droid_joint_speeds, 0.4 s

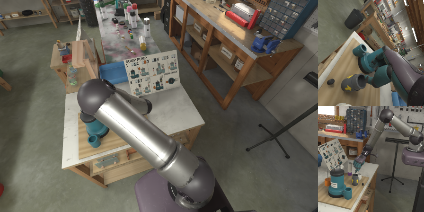R joints -37 62 -38 109 -64 -73 14, 502 188 1009, 28 19 -94, 9 97 22, 17, tips 15 24 124, 15 70 126, 6 44 74, -10 40 66, -21 40 59. Torso joints 887. Base. Camera 12 128 1765, 57 -22 -80, -36 -93 0

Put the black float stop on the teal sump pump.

[-0.04, 0.32, 0.10, 0.28, 0.40, -0.21, -0.85, 0.82, 0.000, 0.000, 0.000, 0.000, 0.000, 0.000, 0.000, 0.000, 0.000, 0.000, 0.000, 0.000, 0.000, 0.000, 0.000, -0.001, 0.000, 0.000, 0.000]
